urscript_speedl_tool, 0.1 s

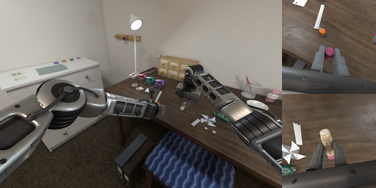R 241 393 507, 3 99 14, -83 -5 56, 19. L 97 407 507, 35 54 76, 92 -3 -40, 19. Camera 470, 0 53 85, 100 0 0

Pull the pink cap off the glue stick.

speedl(in_tool([-0.023, -0.027, 0.131, 0.03, -0.34, -0.43]), a=5) # right
rq_move(254) # right
speedl(in_tool([-0.045, -0.002, 0.078, -0.02, -0.02, 0.04]), a=5) # left
rq_move(254) # left
